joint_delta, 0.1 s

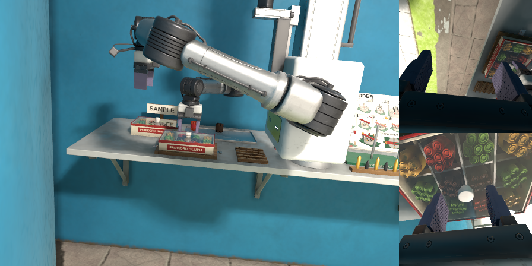R joints 71 71 -74 133 84 -92 152, 369 -309 92, 0 0 -100, -100 1 0, 60. L joints 109 4 -89 77 108 -96 74, 513 -71 286, 0 0 -100, 0 -100 0, 94. Torso joints 278. Base. Camera 292 997 407, 2 -97 -24, -100 -4 8

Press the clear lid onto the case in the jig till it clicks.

R567472509508563456538500 L500500500500500499500500 B500500500
